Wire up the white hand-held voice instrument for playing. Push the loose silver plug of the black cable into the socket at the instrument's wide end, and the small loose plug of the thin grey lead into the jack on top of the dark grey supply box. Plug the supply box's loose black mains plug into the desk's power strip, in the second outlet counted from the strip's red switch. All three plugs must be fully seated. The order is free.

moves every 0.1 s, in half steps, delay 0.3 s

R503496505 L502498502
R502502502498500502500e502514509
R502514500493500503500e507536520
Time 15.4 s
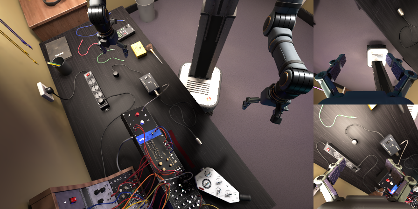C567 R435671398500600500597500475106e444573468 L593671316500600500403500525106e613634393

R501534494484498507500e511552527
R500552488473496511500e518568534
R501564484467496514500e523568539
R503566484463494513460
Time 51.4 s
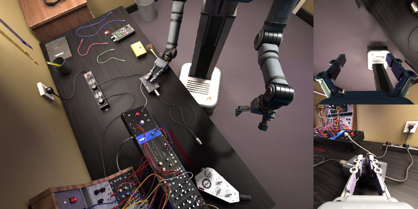C567 R475717387444500417417499556016e522657488 L593693316500600500403500525106e613655393

R504498509498500502500 L496490489496500501460
R510494520 L491480474489502504460
R520484534 L479464447478502508460
R527470542 L471452427470504511500
R527454540 L465442412463504512460
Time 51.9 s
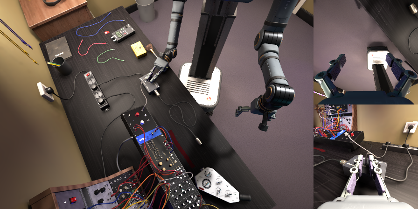C567 R475717388444499417417499556016e522657488 L593692315500600499403500525106e613655392

R525442527500498500500 L463436404459504513460
R526434501504492501500 L464434400459504513460
R531430473508486499500 L462434399457506512460
R535430441514478501500 L462434399457506512460
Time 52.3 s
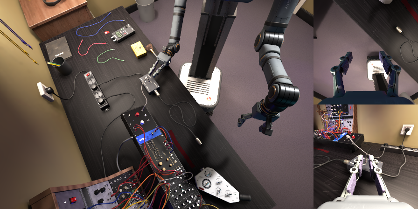C567 R480711395444500417417499556016e525653495 L587683301493598480404499527069e611652388

R539432422518472501500 L462432399457504514468
R541434408520468504500 L463432402459504515500
R542436404522466504500 L463432402459504515500
R541440400522464504500 L463432402457506514500
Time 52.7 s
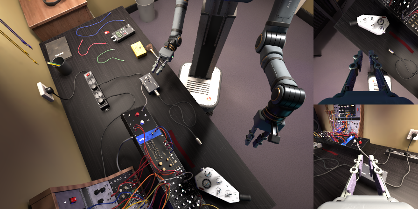C567 R486698388452506412412496548016e529647501 L580672282485589457405499531011e609647382

R541446398520460502528 L463432402457506514500
R540452395518458499500 L465434406459504513500
R538458395518458499500 L465438414461504511500
R537462399516458499500 L474450434468502510500
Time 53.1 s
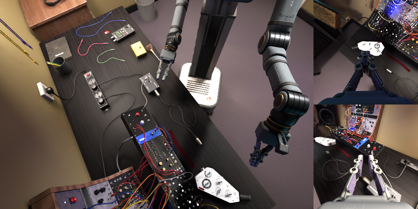C567 R493687370471518406405489528016e530649499 L573660263476574437406498534000e607641376

R536464403517456497500 L482462454476502508500
R537464409517456497500 L492478478
R536462413514456499500
R537460419514456499500
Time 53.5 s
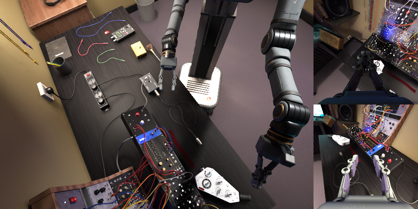C567 R500680350495529404401487502044e524657486 L567650248470557423407500536000e605634370

R537458421514456499500 L502498502
R537456423514456499500
R537456423514458499500
R541454420514458501500
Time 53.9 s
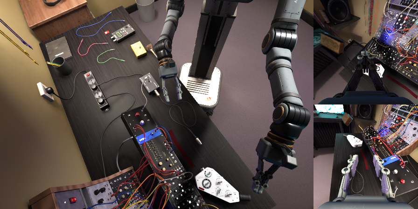C567 R507674334521538410404490474044e514663467 L566648246469553421407500537000e605632369

R550454418514458501500
R562454418514460501500
R576456420516464503500
R584458428514466503500
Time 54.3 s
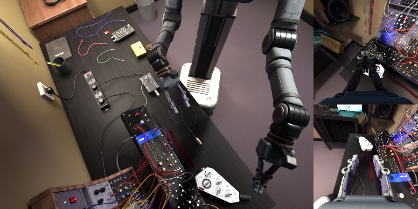C567 R514666319543545422414494449044e509663444 L566648246469553421407500537000e605632369

R587460439513470505500
R571468458509476504500
R551476475508484503500
R527486489
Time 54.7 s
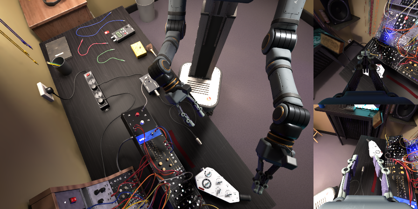C567 R528659305559552439429498430044e512655418 L566649246469553421407500537000e605632369

hold
hold
hold
hold
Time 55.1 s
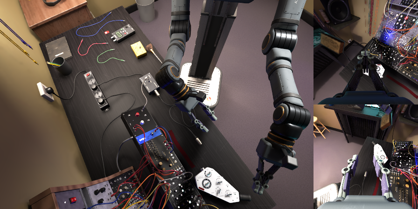C567 R537656300563556447436500423044e516647407 L566649246469553421407500537000e605632369

R502498502
hold
L501496504
R501496504 L501494506
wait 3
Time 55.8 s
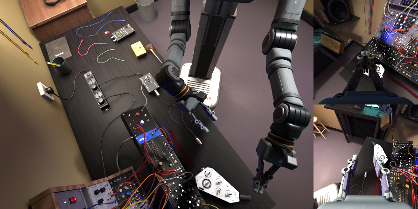C567 R537656300563556447435500424044e517647407 L566648246469553421407500537000e605632369

R500498502 L499498504
R500504502 L499502504
R500512502e497510495 L499510504e499508496
R499522504e497522495 L499522504e499520496
R500532502e497534495 L500532502e499532496
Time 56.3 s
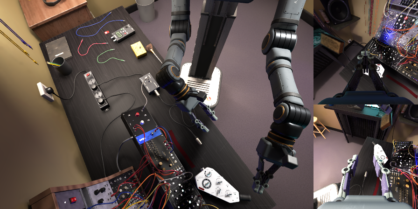C567 R537656300563556447435500424044e517647407 L566648246469553421407500537000e605632369

R500542502e497540495 L500540502e499538496
R500552502e496546497 L502552502e500544498
R501558504e498548500 L501558504e500548498
R502556502e498548498 L501556504e500546498
